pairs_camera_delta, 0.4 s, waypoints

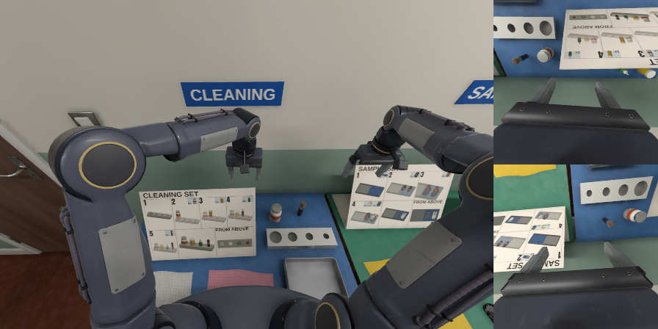R 406 31 644, -1 65 76, -100 2 -2, 110. L -7 39 647, 0 65 76, -100 -5 4, 78. Base. Camera 805, 0 -70 -71

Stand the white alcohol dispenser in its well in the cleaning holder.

R: position x=+42 y=-6 z=+10 rotation rx=+0.9 ry=+0.2 rz=-0.2 | L: position x=+96 y=+18 z=+24 rotation rx=+2.1 ry=+1.6 rz=+1.6 | base forward=+0 left=+0 turn_left=+0.0
